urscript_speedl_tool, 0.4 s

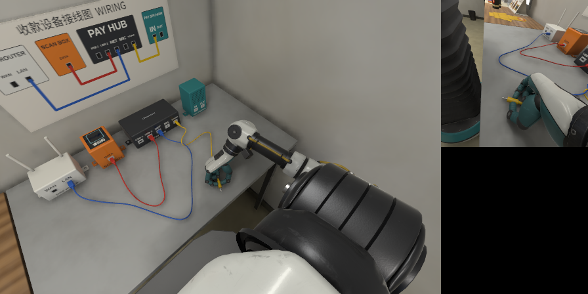R -2 662 331, 8 91 -41, -98 0 -18, 2, tips 19 33 107, 19 54 108, 7 45 64, -10 43 57, -22 42 51. Base. Head -43 52. Camera 662, 1 79 61, 100 -1 0

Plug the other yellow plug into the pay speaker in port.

speedl(in_tool([0.002, -0.002, -0.087, 0.02, 0.00, 0.32]), a=5)
rq_move(255)
set_thumb([0.000, 0.000, 0.000])
set_index([0.000, 0.000, 0.000])
set_middle([0.000, 0.000, 0.000])
set_ring([0.000, 0.000, 0.000])
set_little([0.000, 0.000, 0.000])
set_base([0.000, 0.000, 0.000])
set_head([0.00, 0.00])
